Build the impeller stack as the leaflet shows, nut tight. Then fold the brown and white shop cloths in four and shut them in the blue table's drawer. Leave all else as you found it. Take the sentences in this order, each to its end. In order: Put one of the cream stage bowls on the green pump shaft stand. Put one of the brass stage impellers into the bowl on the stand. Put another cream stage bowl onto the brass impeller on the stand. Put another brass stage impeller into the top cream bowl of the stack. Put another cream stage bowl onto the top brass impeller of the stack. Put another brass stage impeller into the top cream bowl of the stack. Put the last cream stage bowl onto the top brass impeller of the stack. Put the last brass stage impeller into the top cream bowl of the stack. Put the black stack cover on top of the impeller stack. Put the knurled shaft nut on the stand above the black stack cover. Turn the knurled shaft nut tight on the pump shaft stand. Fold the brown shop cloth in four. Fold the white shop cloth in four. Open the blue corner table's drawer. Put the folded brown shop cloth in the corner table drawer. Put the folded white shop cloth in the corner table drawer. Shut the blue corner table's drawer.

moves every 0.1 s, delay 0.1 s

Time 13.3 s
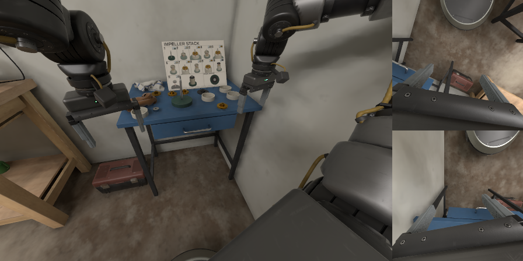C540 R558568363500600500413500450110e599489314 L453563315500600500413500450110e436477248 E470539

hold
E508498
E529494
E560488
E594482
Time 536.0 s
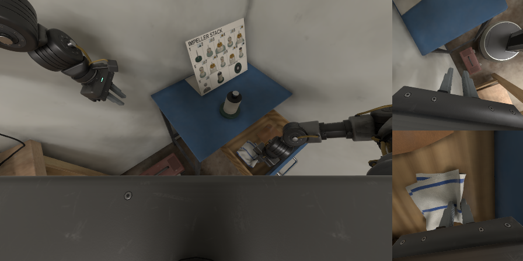C563 R590687299497600504558505419024e641577292 L434602335521597514494516402022e368524294 E500562

R503498497
R503497497
R502497496
R503497496
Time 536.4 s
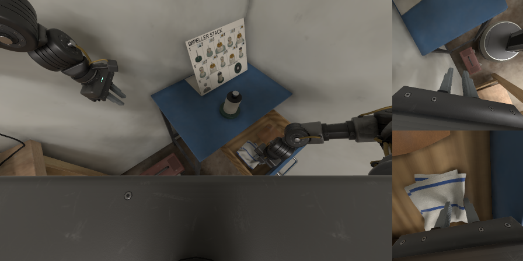C562 R591686298497600504558505419030e642577290 L434602335521597514494516402022e368524294 E500562

R504497494
R505496493499500499500
R506495491
R506495492
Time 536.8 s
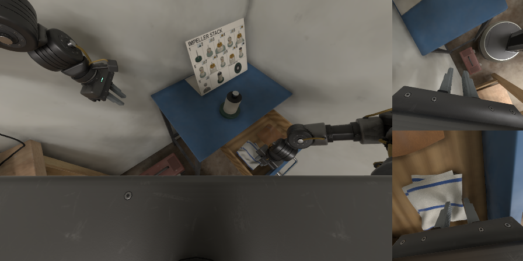C562 R593685295497600504558504419030e644576289 L434602335521597514494516402022e368524294 E500562

R506492492e509498488
R505488494e511497486
R505481496501500501500e511491486
R505474499502500502500
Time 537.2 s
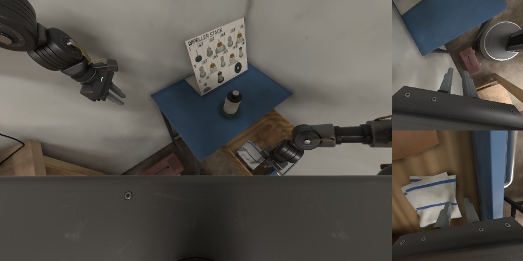C563 R595681292497600504558504419030e647574284 L434602335521597514494516402022e368524294 E500562

R507469502504500502500
R509465505505500503500
R513466504506500505500
R518471503508500507500
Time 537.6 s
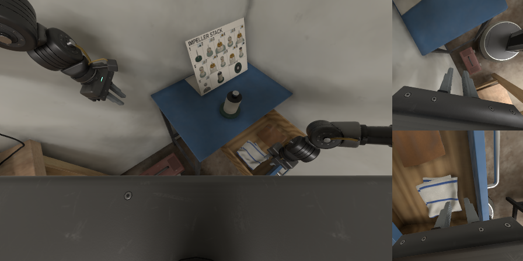C563 R598668293494599509558511419030e653567277 L434602335521597514494516402022e368524294 E500562

R523480499511500509500
R528487495513500510500
R531492492515500511500
R532495492516501512500
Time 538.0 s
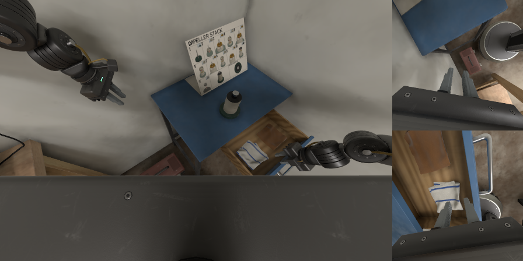C562 R609660292480594527555533423030e663556244 L434602335521597514494516402022e367524294 E500562

R533498490516501512500
R533502487516500511500
R532506484516500511500
R531508483516500511500e501496496
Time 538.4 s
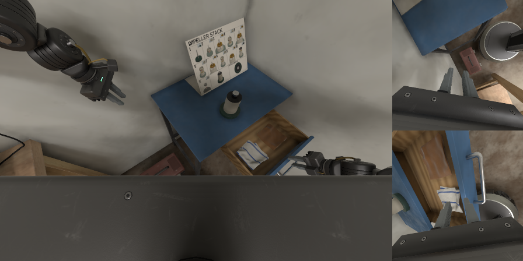C562 R620660288468584544549554431030e664551229 L434602335521597514494516402022e368524294 E500562

R527506485514500509500e502501508
R519504489510500506500
R510503494506500504500
hold
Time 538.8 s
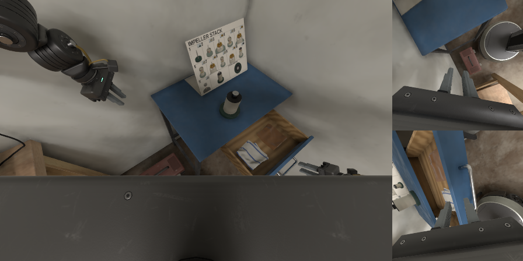C562 R630662283460572557542570442030e664550229 L433602335521597514494516402022e367524294 E500562

hold
hold
R500502500500500500493
R499504501
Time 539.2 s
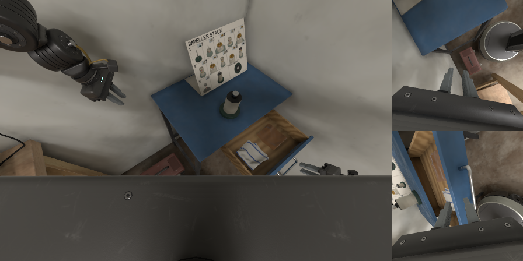C562 R630662283459570558541571443030e664551230 L434602335521597514494516402022e368524294 E500562

R498507502
R497510503500500500493
R497512504
R496513504500500500494
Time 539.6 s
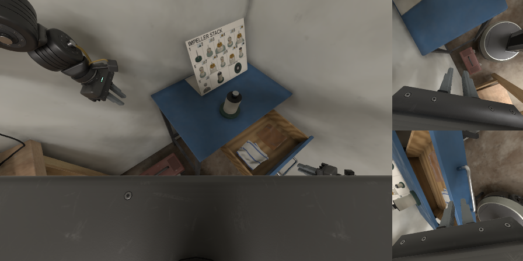C562 R629666284459570558541571443016e664554233 L434602335521597514494516402022e368524294 E500562

R497512505
R496512505500500500497
R496512505
R496511505e498511507
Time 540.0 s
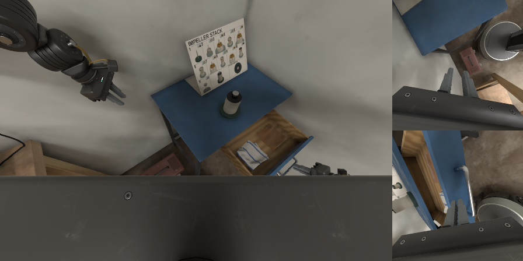C562 R628671286458570558541571443004e664559238 L434602335521597514494516402022e368524294 E500562

R496510506e498511503
R496509505
R496508505
R495506507
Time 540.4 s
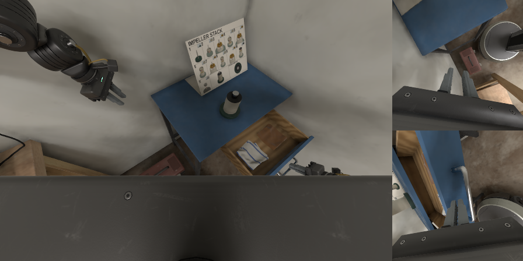C562 R626675288458570558541571443004e663564241 L434602335521597514494516402022e367524294 E500562

R495505507
R495503508
R494502508
R492501511
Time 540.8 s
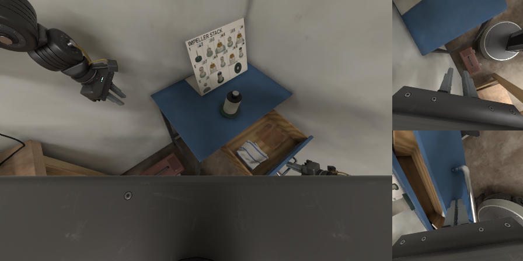C562 R624676291459570558541571443004e663566243 L434602335521597514494516402022e368524294 E500562

R490501513
R489501516
R487500518
R486500520
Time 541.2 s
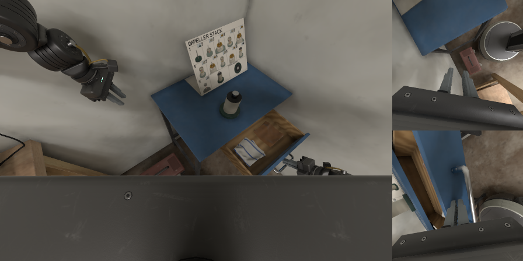C562 R621677295459570558541571443004e662567244 L434602335521597514494516402022e368524294 E500562

R484500521
R483500523
R482499524
R482499525
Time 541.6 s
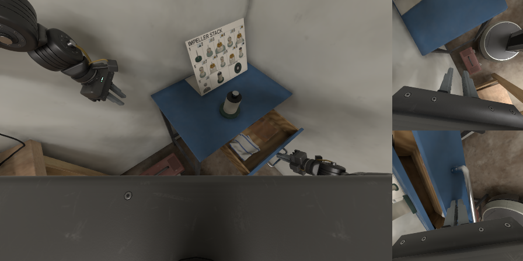C562 R615677304459571558541571443004e661569247 L434602335521597514494516402022e367524294 E500562

R482499524500500500500
R482499524
R483499524
R483499524
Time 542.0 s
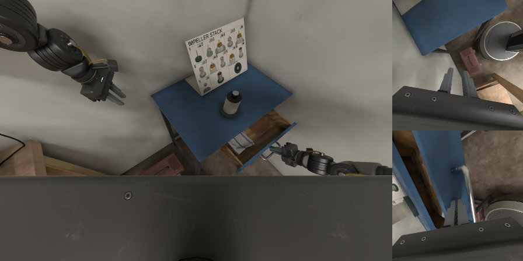C562 R608677313459571557541571442004e660572252 L434602335521597514494516402022e367524294 E500562

R483499524e494507518
R483499524
R483499524
R483499524
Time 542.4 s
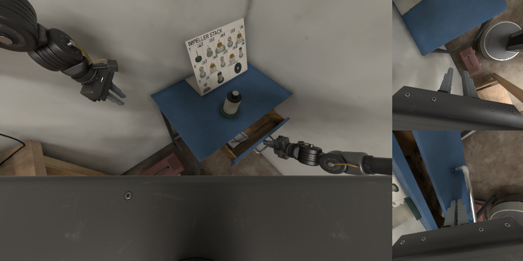C562 R602677322459571557541571442004e658575259 L434602335521597514494516402022e367524294 E500562

R483499524
R483499524
R484499522
R486499520
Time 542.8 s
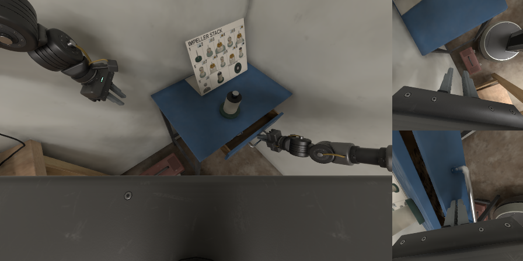C562 R595677332459571557541571442004e655579265 L434602335521597514494516402022e367524294 E500562

R488499517
R490499514
R493500510
R495500507
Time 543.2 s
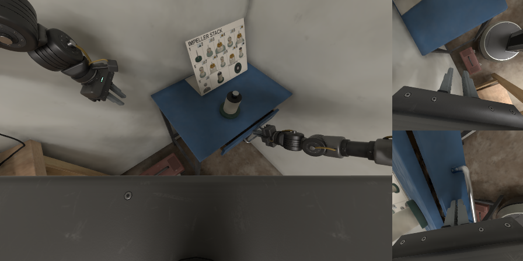C562 R591677338459571557541571442004e652581270 L434602335521597514494516402022e367524294 E500562

hold
hold
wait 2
R499500502
R498500503
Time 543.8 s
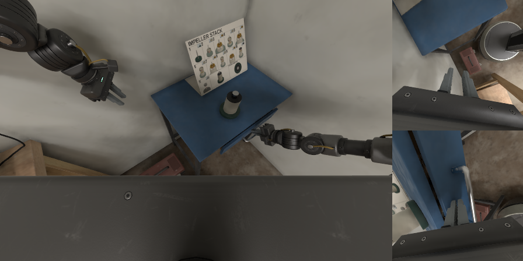C562 R590677339459571558541571443004e651581272 L434602335521597514494516402022e367524294 E500562

R497500504
R497500504
R497499504
R497499504
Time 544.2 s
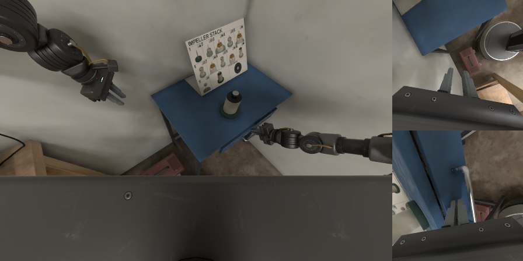C562 R589677341459571558541571443004e651582273 L434602335521597514494516402022e367524294 E500562

R497500504
R497500505
R497499504
R497499504
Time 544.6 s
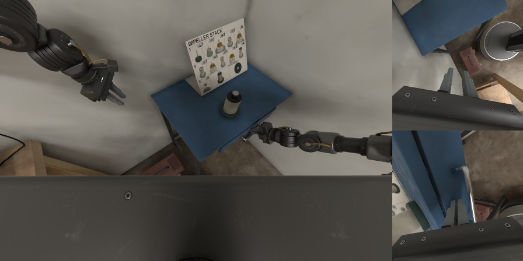C562 R588677342459571557541571443004e650582274 L434602335521597514494516402022e368524294 E500562

R497500504
R497500505
R497499504e498499506
R497500505
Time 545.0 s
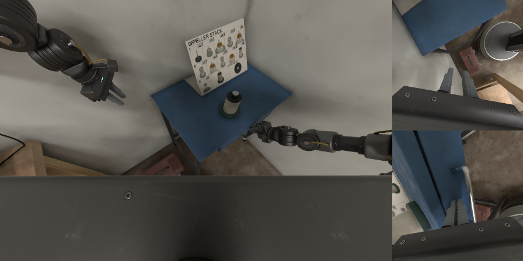C562 R587677343459571557541571443003e649583275 L434602335521597515494516402022e367524294 E500562

R496500506
R500500501500500500500
hold
hold
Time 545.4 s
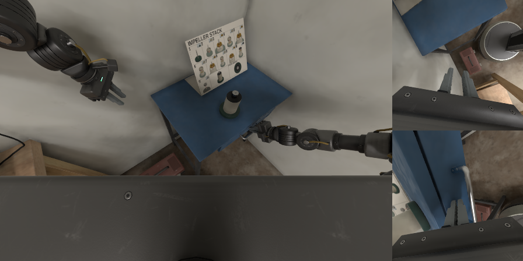C562 R587676343459571557542570442003e649582276 L434601335521597514494516402022e367524294 E500562

hold
hold
hold
R500497500
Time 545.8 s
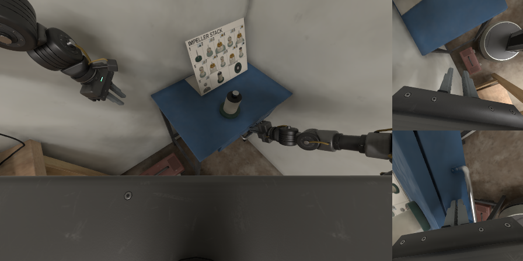C562 R587676343459571557542570442003e649582276 L434601335521597515494516402022e367524294 E500562

R502495498
R504491494501501501500
R507488490
R510485487
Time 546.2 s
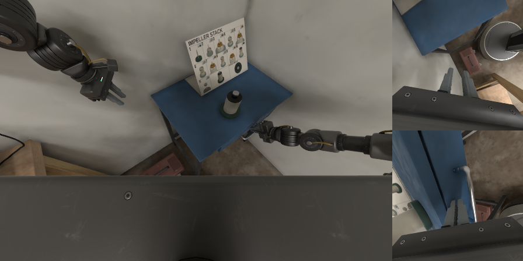C563 R588674341459571558541571442004e651580274 L434602335521597514494516402022e368524293 E500562

R512482486
R514480484
R514479484
R513482486
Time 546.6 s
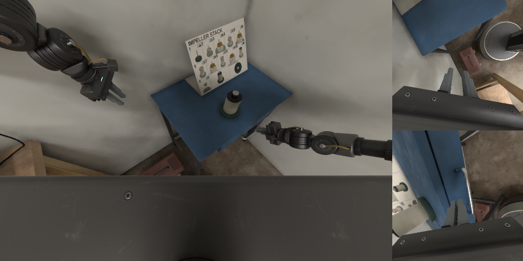C563 R594665335459570558540571442004e657573265 L434602335521597514494516402022e368524294 E500562

R509486490
R505493495
R501498498
hold
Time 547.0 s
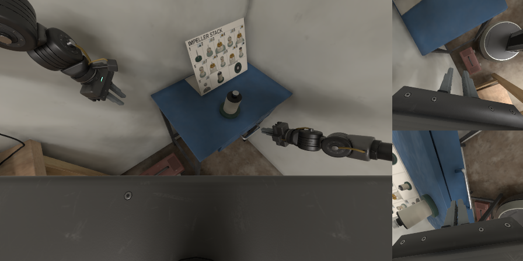C562 R596662333459570558540571442004e659570261 L434602335521597514494516402022e368524294 E500562

hold
hold
R503498498500500500540
R507495496500500500540
R513489492500500500540
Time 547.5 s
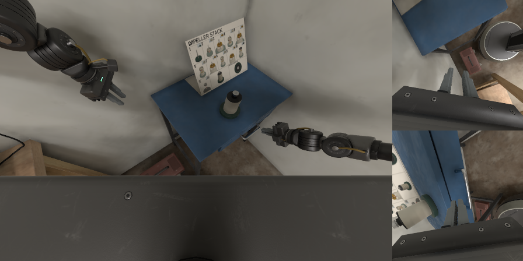C562 R596662332459570558540571442008e659569261 L434602335521597514494516402022e368524294 E500562

R517485488500500500540
R521482485501500500540
R523480484501500500529
R525479483500500500500
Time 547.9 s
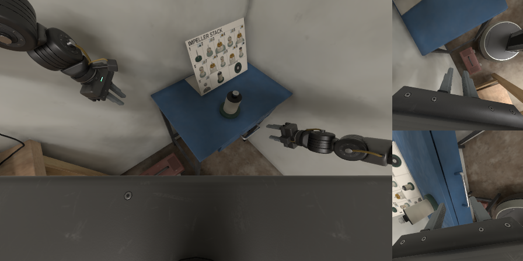C563 R603656328459570558540571443066e661564253 L434602335521597514494516402022e368524294 E500562

R525479484
R523482485
R520484486
R515487489
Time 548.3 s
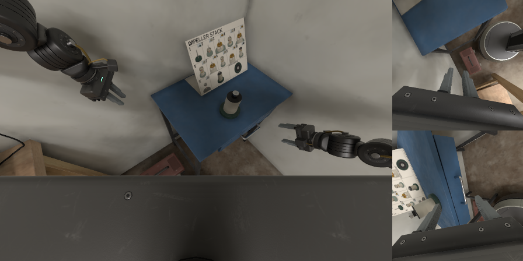C562 R613648321459570558540571443080e664556242 L434602335521597514494516402022e368524294 E500562

R510491493
R505496497
hold
hold
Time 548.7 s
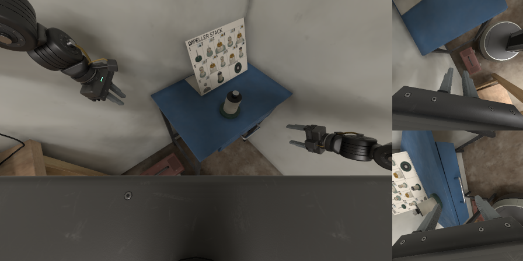C562 R617644318459570558540571443080e664552236 L434602335521597514494516402022e368524294 E500562

hold
hold
hold
hold
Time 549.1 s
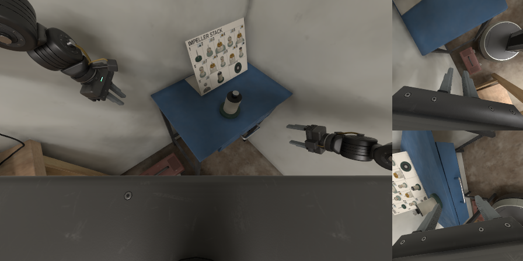C562 R617644318459570558540571443080e664552236 L434602335521597514494516402022e368524294 E500562

hold
hold
hold
hold
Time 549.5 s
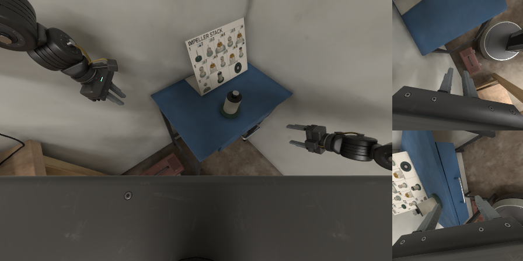C562 R617644318459570558540571443080e664552236 L434602335521597514494516402022e368524294 E500562

done
